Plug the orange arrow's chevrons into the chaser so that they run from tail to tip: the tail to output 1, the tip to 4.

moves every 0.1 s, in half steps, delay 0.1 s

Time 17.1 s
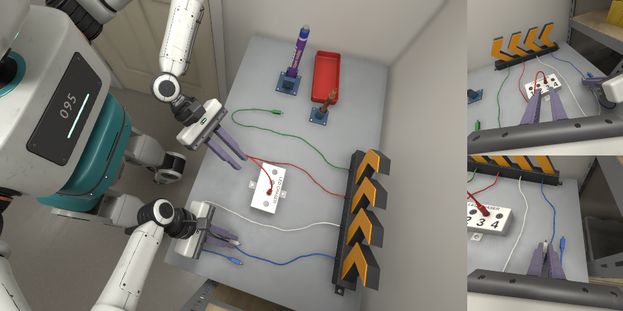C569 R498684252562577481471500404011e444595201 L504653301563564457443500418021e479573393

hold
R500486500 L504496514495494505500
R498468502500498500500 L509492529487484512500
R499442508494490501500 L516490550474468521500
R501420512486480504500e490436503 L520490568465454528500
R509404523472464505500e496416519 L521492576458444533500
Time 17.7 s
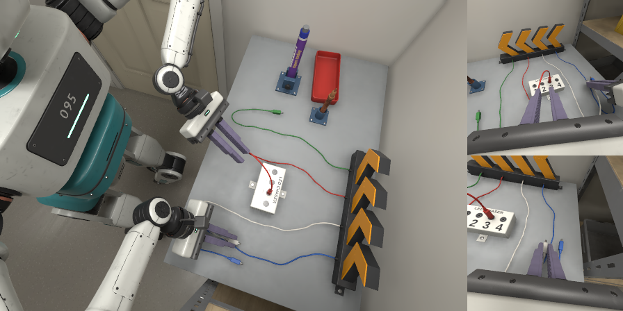C569 R498677252562576482474498403011e442591199 L506652307563565458455487412021e476575402

R514400535461448509500e498410530 L521496576452438534500
R519408540453440510500e496412535 L521500572452436534500
R521418542449434508500e494420539 L520504568452436534500e461530559
R523430544447432508500e495430541 L517506562451434532500
R525442543447432508500e495438543 L517508560451434530500
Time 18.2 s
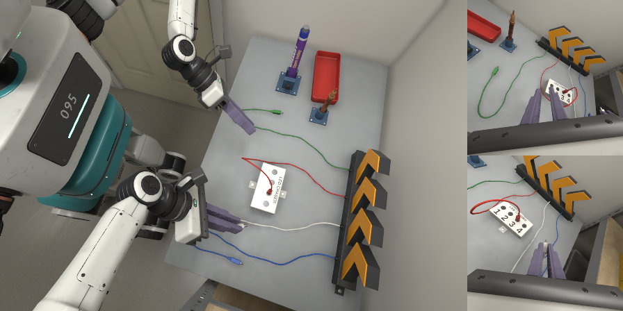C569 R502652261565575485523462410011e441567207 L511651327563569465519442420021e465585423

R525452543446432506500e495448543 L517512558451434530500
R525458543446432504500e495454541 L517512556451432528500
R525466541444432505500e497462543 L516514552451432526500
R525472539444434505500e499466542 L518518550451432526500
R525478537444434503500e499470540 L518520550450432524500
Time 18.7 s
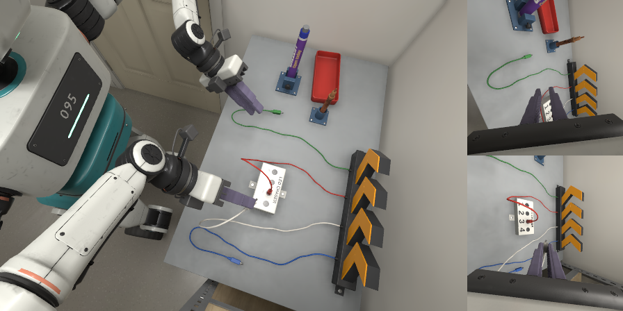C569 R509639273569572489567432471011e440553219 L516654343564572473571431483021e456593433

R522484536442434503500 L518522548452430522500
R522488534442436501500 L517526544452430520500
R524492533442436501500 L519528540452430520500
R524496531439436499500 L519534538450428518500
R521502528439436499500e499484546 L520538534452428516500
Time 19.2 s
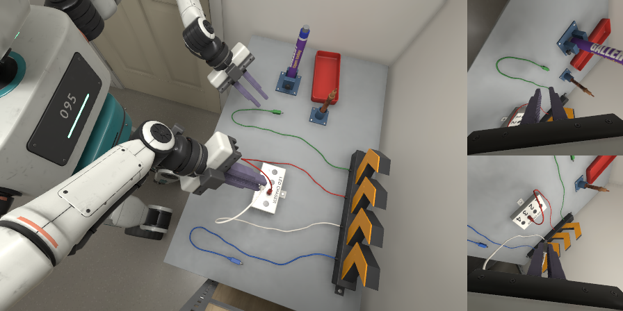C569 R515635283572569494561440551011e440547230 L521661356563575481568458560021e451598438

R521508528439438499500e502486548 L521544526455434513500
R523514525439440497500e515508528 L520546518459442513500
R525528525439442497500e530526517 L517540508471456507500
R523544525445448498500e538538516 L512528503482472504500
R520570520468468498500e553562508 L506514501492486503500
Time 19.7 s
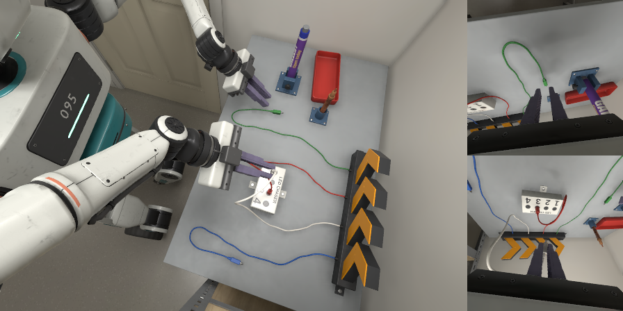C569 R522638291576565498515485598011e444547240 L526673362563577488524496597021e452604436

R516594514e561584503
R509602509e553584508 L500500498500500500500
R503590506e542582501
R500564500500500500500e529570489
R502542496e517546490 L500500500
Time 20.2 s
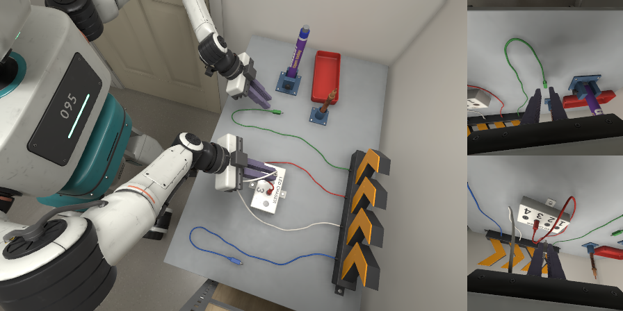C569 R525662295576564500501500600011e458567242 L527674362563577489518500598021e453604436

R502520496e508520497
Re502504500
hold
hold
R500508498498500500500
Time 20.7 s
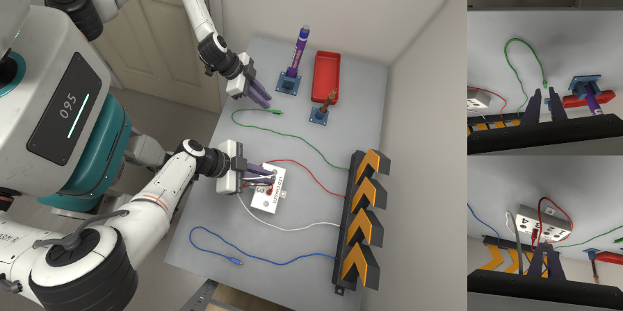C569 R525667294576564500501499600011e460573241 L527674362563577489518500598021e453604436

R500518498
R500522500
R500522500
R500520498
R500516498
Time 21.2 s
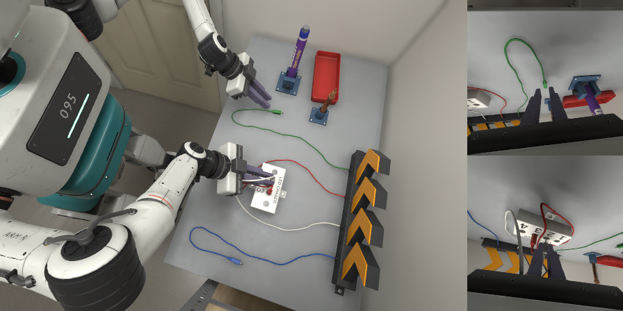C569 R525672294577564499501501600011e461576242 L527674362563577489518500598021e453604436

R496518500
R494520501500500502500
R490528499501500506500
R486536498501500510500
R483536496499500512500
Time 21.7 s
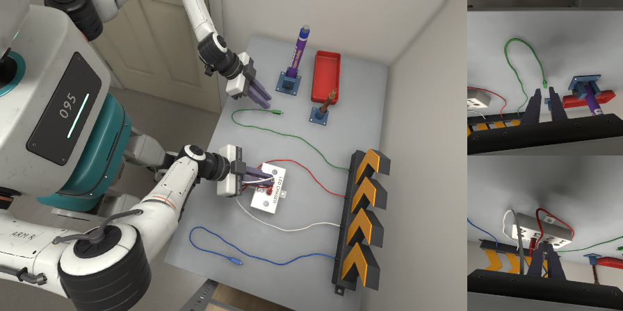C569 R525675294578563499501500600011e462579242 L527674362563577489518500598021e453604436

R481536496500500514500
R481538496
R481536496
R488526497499500510500
R494514497499500508500
R498504498499500506500
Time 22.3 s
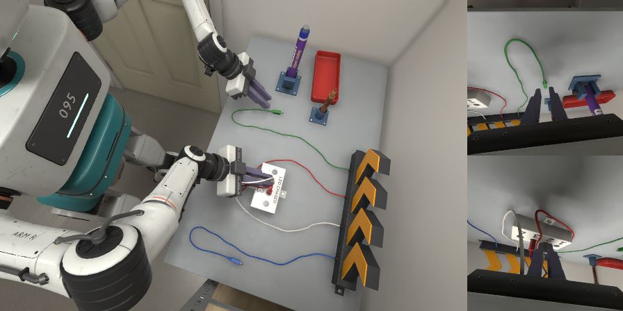C569 R525675295578563500500500600011e462580242 L527674362563577489518500598021e453604436

R500498498500500504500
R500496498
hold
hold
R498496498498502500510
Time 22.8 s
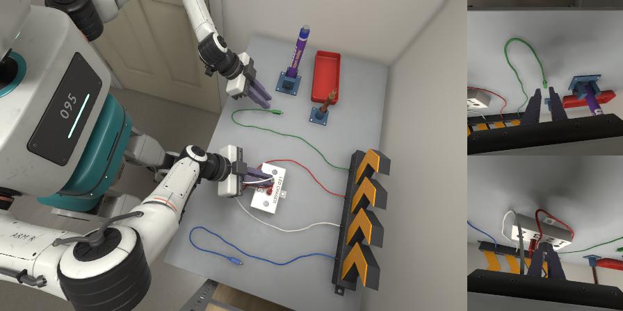C569 R525675295576565500500500600011e462579241 L527674362563577489518500598021e453604436

hold
R500496498500500498500
hold
hold
R500498498
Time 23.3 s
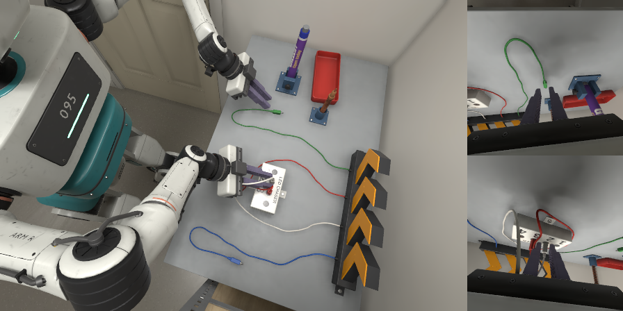C569 R525675294577564500500500600021e462579242 L527674362563577489518500598021e453604436

R496496498 L504502500
R486492500 L512504497
R470486500 L526510495500502500500
R450476500 L541522493500502498500e522504483
R436460502 L539532491500502498500e524506481
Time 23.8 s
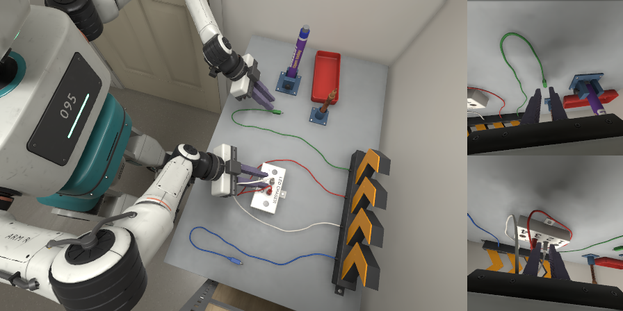C569 R520672294577564500500500600021e461578241 L531676361563577488519500598021e455605434

R430446500 L524538495e516510486
R434438500 L508538499
R448438500 L504528500
R464448502 L502518500
R478464503e482466500
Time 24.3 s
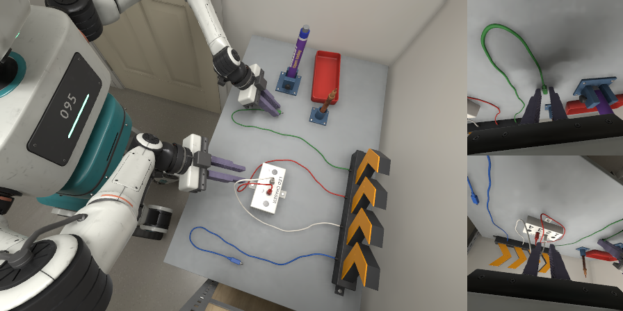C569 R504657294577564500500500600021e456565238 L536685361563576488519500598021e459607431

R490480501
hold
hold
R502500500 L500500500500500500479
hold
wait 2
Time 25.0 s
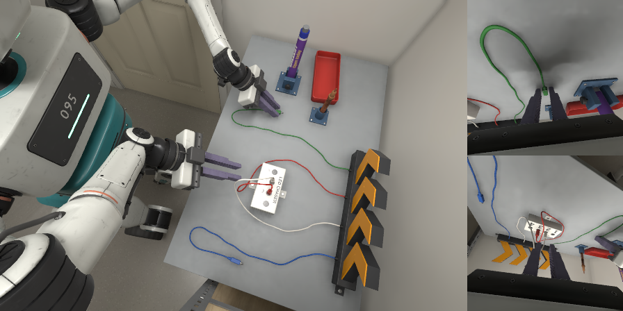C569 R502653294577564500500500600021e453561238 L536686360563576488519500598021e459608430

hold
hold
hold
hold
R497496488506508501500 L498488500
R491492475516516502500 L498470498500502500500
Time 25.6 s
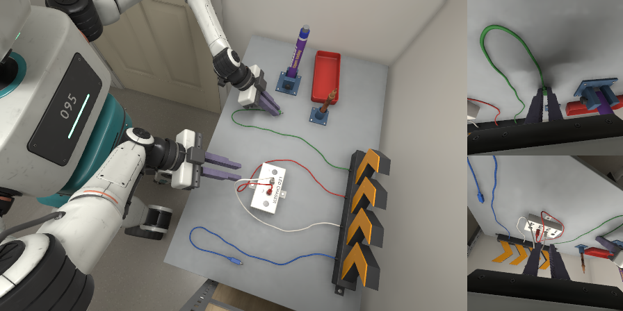C569 R502653294577564499501500600021e453561238 L536685360563577488519500598011e459608430

R487490459532530502500 L495446491504508500500
R484492446547546503500 L492424483512516497500
R481494438555556502500 L488412469521532493500e504460500
R481498440559560501500 L485408455531546490500
R483504444559562501500 L483412442539556487500
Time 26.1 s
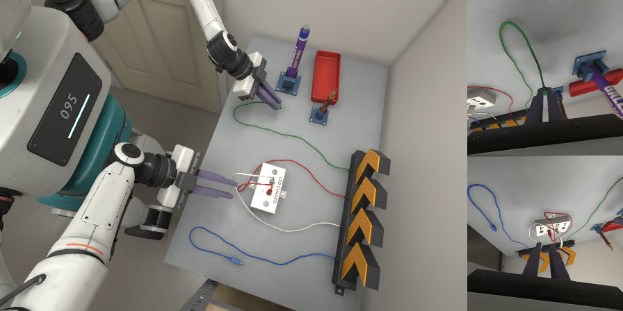C569 R497651281574567496538462584021e450565222 L534667355564576485537487592011e458601432

R484506446558564499500 L484420431545562487500
R484510448558564499500e477544444 L484432429547564484500
R486512449558564497500e474542447 L483440427546566482500
R488512453556564495500e474544453 L485448425546568481500
R489514455556566495500e475548459 L485456425548568480500
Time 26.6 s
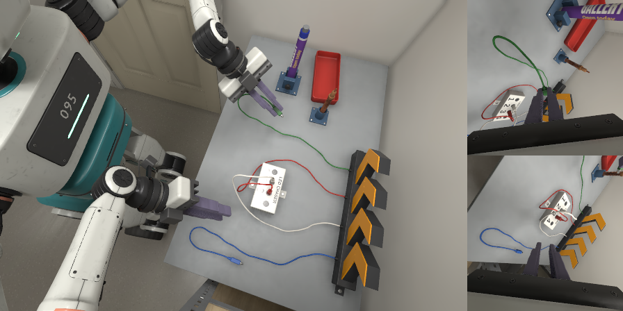C569 R493653266571570491570431517021e443578204 L529647336564574478574448542011e465590424

R489518457556566495500e473548461 L485462427548566478500
R489520457556566493500e469546461 L488468429546564477500
R491522459554568494500e472544465 L488474431546564477500
R493524461553568492500e472542471 L488478433545566475500
R495526460553568490500 L488482433547566472500
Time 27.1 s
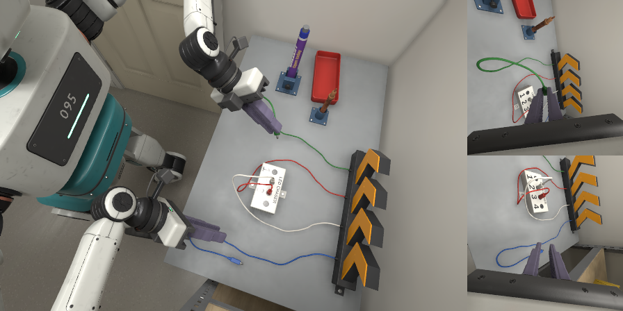C569 R490658255566573485552440439021e435591193 L525638316564571471563430467011e473579411

R496528462551568490500 L490486435547564472500e512464448
R496534466551570490500 L491488437547562470500e508462449
R500538470551568488500 L491494441547562468500e506466451
R505540473547564488500 L491500443547562468500
R505540477541558489500 L493502444547562468500
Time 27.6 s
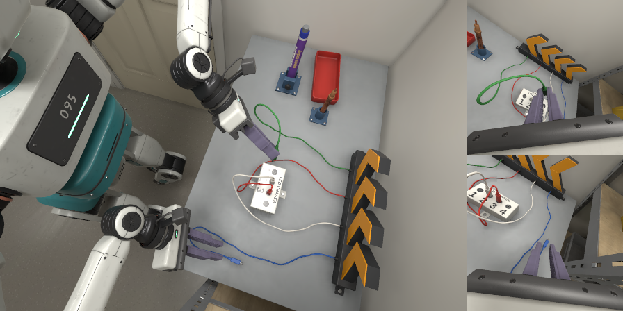C569 R490668245562576480493479402021e428602188 L522635299564568464507448415011e476569397

R506534485529542493500 L494510446546560466500
R507524493517526494500 L496518448544558465500
R504512498508512497500 L496532446540554467500
L496548448535544474500e509502439
L497574460520526484500e517528442
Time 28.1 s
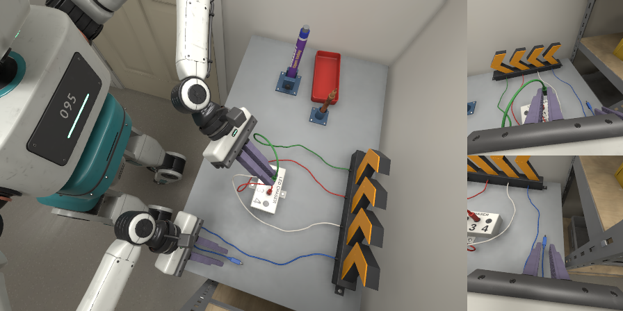C569 R491674242560577477465500406021e426610187 L521641284563565457449493414011e477565383

L501592472e527558457
L500594486
L500584496
L500562500
L500538500
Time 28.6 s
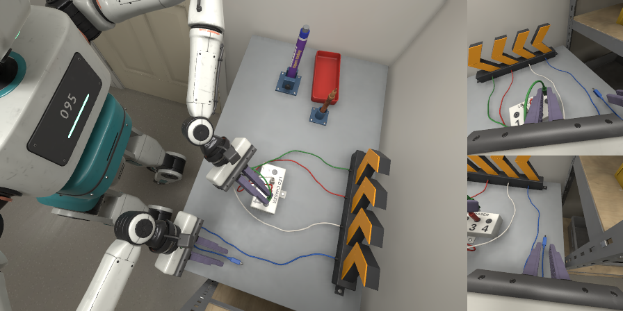C569 R491674242560577477465500406021e426609187 L521662279563564456443500418011e483579372

L500516500
hold
L500500500
hold
L500502500
L500512502502500500500
L500520502
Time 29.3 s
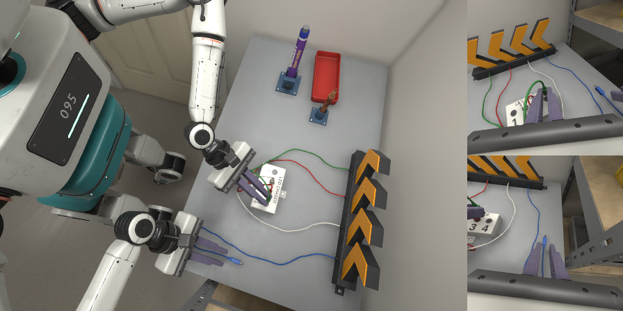C569 R491674242560577477465500406021e426609187 L521667279563564456443500418011e484583371

L500522500
L500520500
L500518500
L500516500
L498516500500500502500
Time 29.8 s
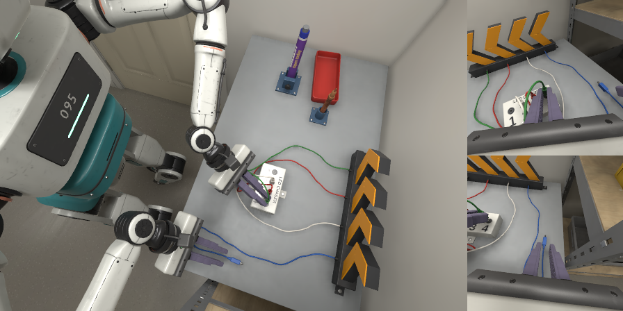C569 R491674242560577477465500406021e426609187 L521673279563565457443501418011e485587370

L494520503
L493526505502500504500
L491530507505500507500
L489534507507500509500
L487538510507500509500
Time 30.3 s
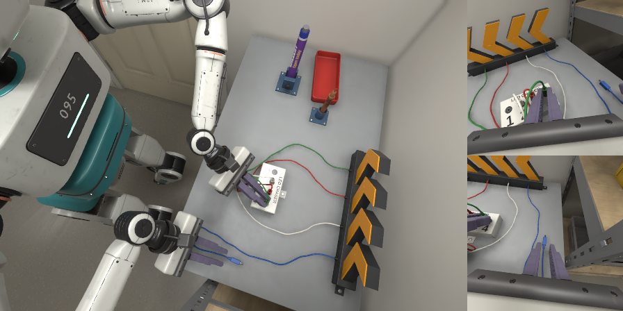C569 R491674242560577477465500406021e426609187 L521675279563564456443501418011e485589370

R502502500
hold
L491526507505500509500
L495514505505500507500
L498506502502500504500
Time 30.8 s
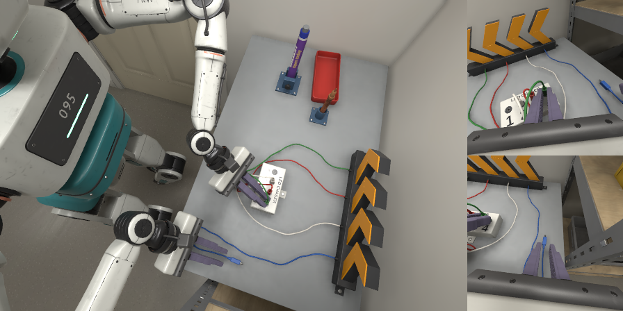C569 R491674242560577477465500406021e426610187 L521675279564564456443501418011e485590370

L498498502
L500496502
hold
hold
hold
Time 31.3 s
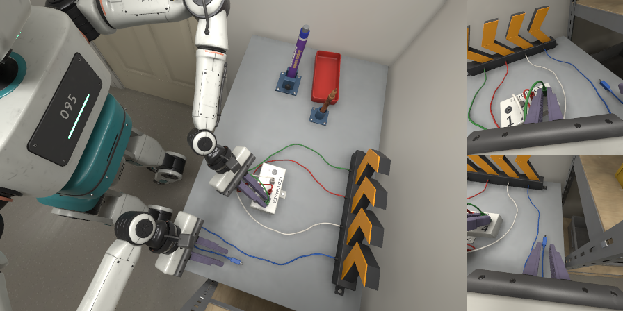C569 R491674242560577477465500406021e426610187 L521675279562565457443500418011e485589369

L498496502500500498510
hold
hold
hold
R504502500 L496498502
R514504496 L489494507
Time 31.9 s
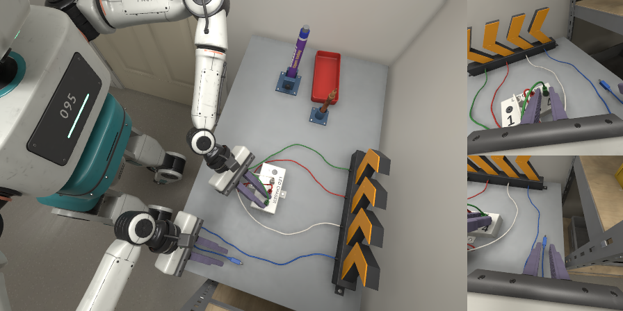C569 R491674242560577477465500406021e426609187 L521675279563565457443501418021e485589370

R525510493 L476486517e497480512
R539522487500502500500e508500503 L459474529
R537534488 L448460536
R523540493 L442446541
R508538499 L446438539
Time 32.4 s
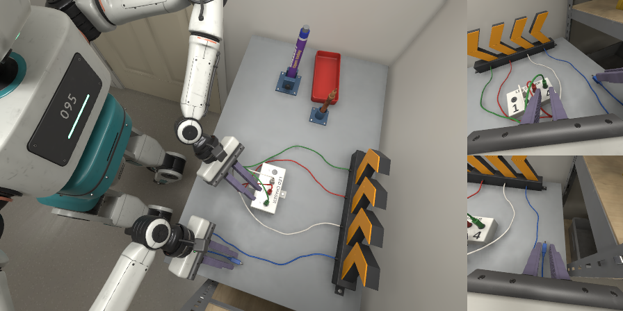C569 R498679240560577477464500407021e428610188 L513669285563565457443501418021e484583374

R502528500 L455438529
R500518500 L470448520
L483464512
L493480505
L498492500
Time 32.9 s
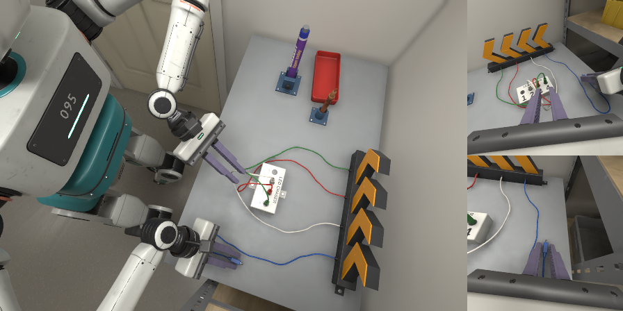C569 R500685239560576477464500407021e429614189 L502654292563565457443501418021e480572382

hold
hold
R500502500500500500479
hold
hold
hold
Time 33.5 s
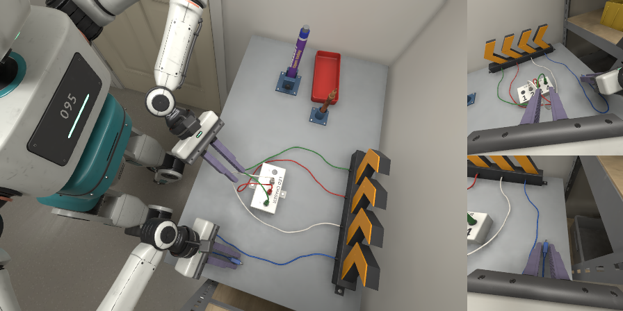C569 R500685240560576477464500407011e428614189 L502653292563565457443501418021e480571382

hold
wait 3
R500488500 L503496512
R498470502 L509490525
R501440510494492501500e505464495 L518480548500498500500
R504416518486480504500 L526472569500496500500
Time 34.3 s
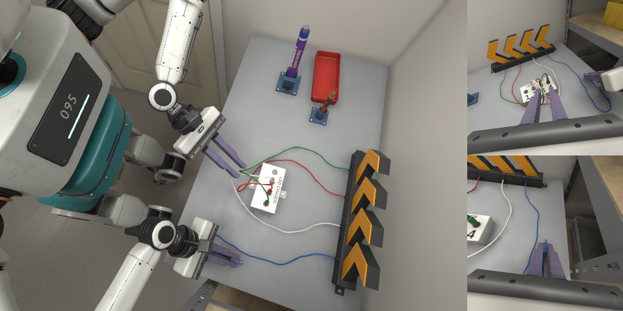C569 R499681240560577477465499406011e428612189 L503652296563565457443501418021e479571386

R508404531475462509500 L534466585500494502500
R513402545463448510500 L541464590500492502500e451498611
R519408556455438511500 L549466591500492500500e449522611
R523416562449432512500 L553470588500492500500e447532599
R528428563447430510500 L560470586500490500500e449526579
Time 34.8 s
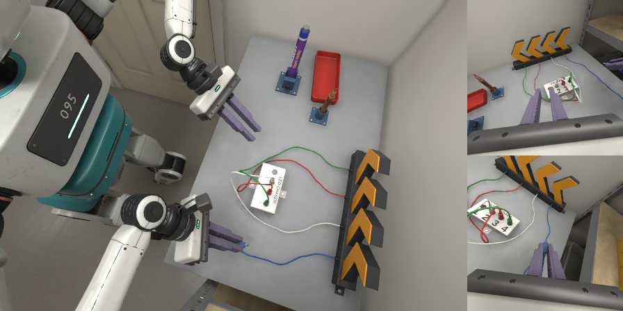C569 R503655251563575481510467406011e435597192 L514643320565565461448500415021e468570413

R527440561449430510500 L566474581500490500540e455528562
R527452561447430510500 L569480570502490498540e469526542
R527458561447430508500 L567486557502492498540
R527464559446430506500 L551490536500494500540
R527470557444432507500 L531494521500496500526
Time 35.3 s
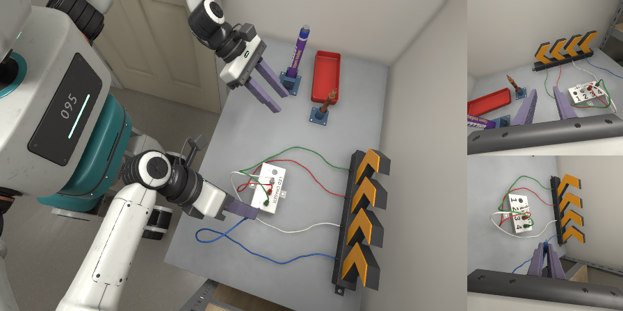C569 R510640268568572486563434459011e445581205 L532637339568565466455500411053e457577429

R527476555444432505500e518456548 L515498510
R526480553444432503500
R524486552442432503500
R524492550440434503500
R526496549440434501500
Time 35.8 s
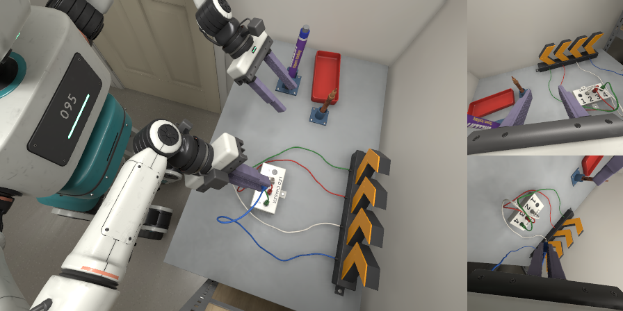C569 R517635283572569492566437541011e450570217 L535636340569565467456501410068e457577429

R525500545439434499500
R523506544439436499500
R523512542439438499500e507478545
R525526541441438497500e510484549
R525540539445444496500e516500548
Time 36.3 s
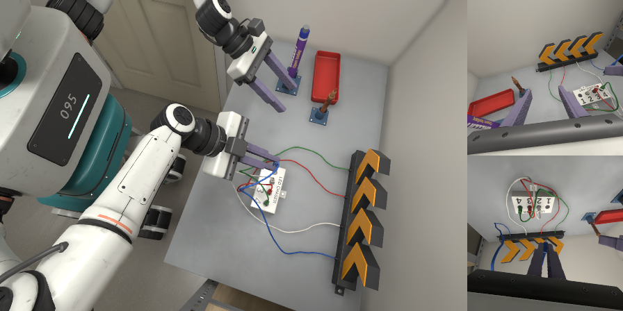C569 R524637296575566497522479595011e453564230 L535636340569565467456501410068e457577429

R522570532466466498500
R517594524
R510600515
R503592506
R500568500
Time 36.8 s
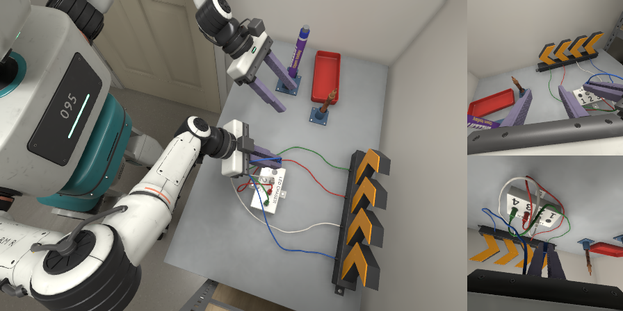C569 R529659303576565499501500600011e460574241 L535637340569565467456501410068e457577429

R500542500
R498518500
hold
R500500500
hold
R500502500
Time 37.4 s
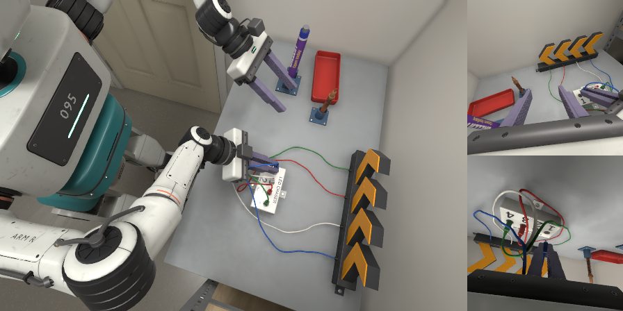C569 R529667303576564500501500600011e462581243 L535636340569565467456501410068e457577429

R500508500
R502518500
R502522500
R500520500
R500516500
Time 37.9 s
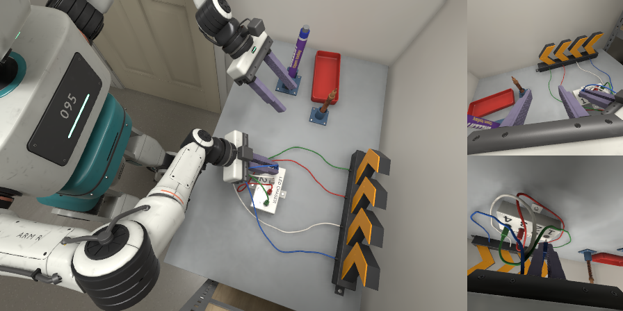C569 R529671303576564500501500600011e463583243 L535637340569565467456501410068e457577429

R498514500
R496516500498500502500
R494520499
R492528499501500506500
R488536497501498510500
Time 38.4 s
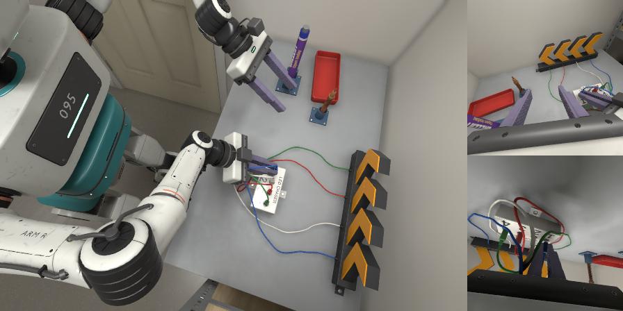C569 R529673303578563499501500600011e464586244 L534636340569565467456501410068e457577429

R484538498499498512500
R482546498500500514500
hold
R482536498
R488526499499500512500
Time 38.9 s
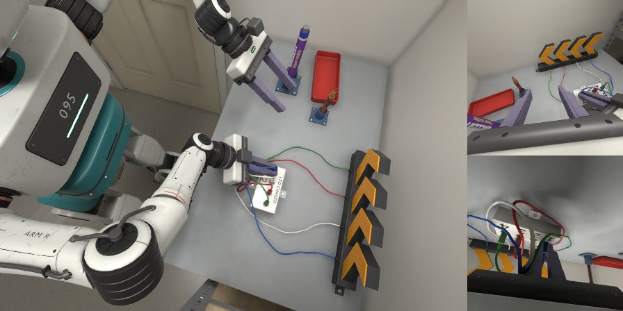C569 R529675303577563500501500600011e464587244 L534636341569565467456501410068e457577429

R492514499499500508500
R496504498499500506500
R498496500500500504500
R498496500500500502500
hold
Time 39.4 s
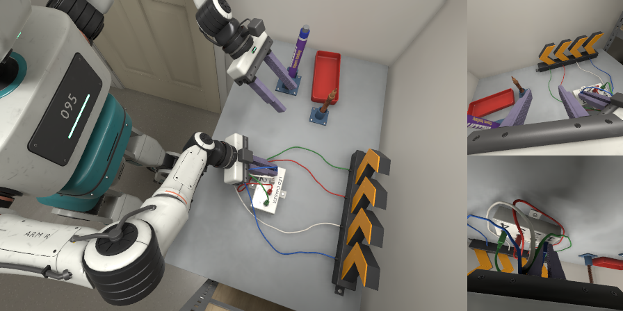C569 R529675303576565500501500600011e464587244 L535637340569565467456501410068e457577429

hold
hold
R498496500500500500510
hold
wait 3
R500500498
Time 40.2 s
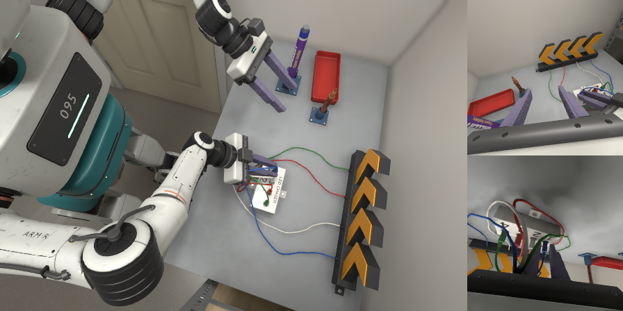C569 R529674303576565500500500600021e464586244 L535636340569565467456501410068e457577429

R494498499
R482494500
R462484500
R439470499e493470493
R424454501e489456493
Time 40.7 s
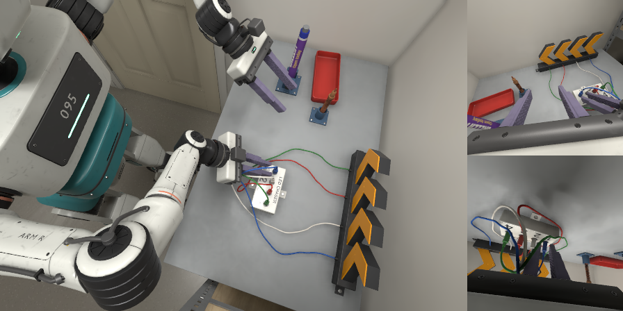C569 R525673303576565500500500600021e463584243 L535637340569565467456501410068e457577429

R420438501e485450492
R428424500e479440490
R444412501
R460408501500500500540
R476408501500500500540
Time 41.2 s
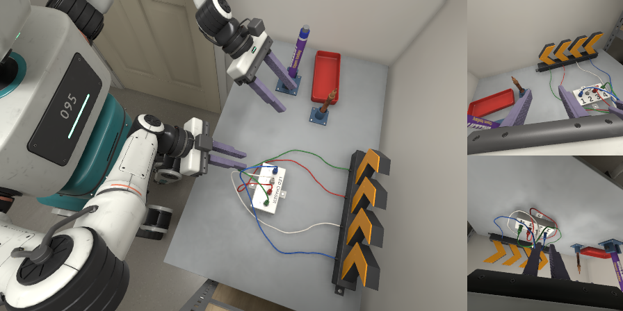C569 R504652303576565500500500600021e458570240 L535636340569565467456501410068e457577429

R488424499498500500540
R496450500498500500540
R498474500500500500526
R500488500
hold
